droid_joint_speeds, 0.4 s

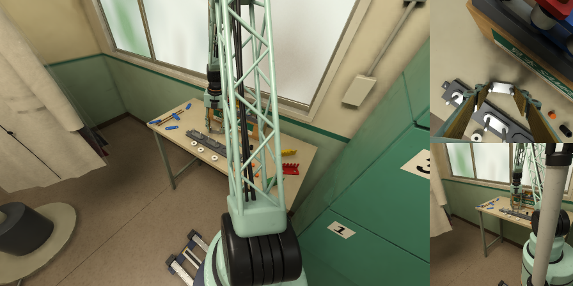R joints 45 36 112 0 32 16, 529 -503 42, 0 0 -100, -88 -48 0, 70. Torso joints 80. Base. Camera 32 143 665, 45 -58 -68, -79 -61 0

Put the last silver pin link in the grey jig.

[0.15, -0.20, 0.21, 0.07, 0.10, 0.24, 0.67, 0.000, 0.000, 0.000, 0.000]
